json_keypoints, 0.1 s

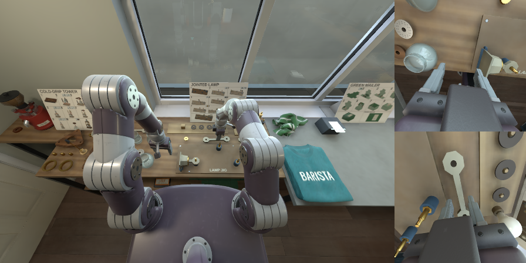R 525 -144 54, 0 0 -100, 100 4 0, 36. L 356 187 152, 0 1 -100, -8 -100 -1, 68. Base. Head 0 54. Camera 16 0 820, 58 0 -81, 0 -100 0
{"right": {"points": [524.2, -144.2, 173.8, 496.9, -145.5, 53.7, 552.5, -143.5, 54.0]}, "left": {"points": [356.2, 185.9, 271.6, 352.3, 143.5, 151.1, 359.5, 231.2, 152.1]}, "base": [0.0, 0.0, 0.000], "head": [-0.001, 0.948]}

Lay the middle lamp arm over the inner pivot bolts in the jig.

{"right": {"points": [524.2, -144.0, 170.4, 496.9, -145.3, 50.3, 552.5, -143.3, 50.5]}, "left": {"points": [356.2, 185.9, 271.5, 352.3, 143.5, 151.0, 359.4, 231.2, 152.1]}, "base": [0.1, -0.2, 0.000]}
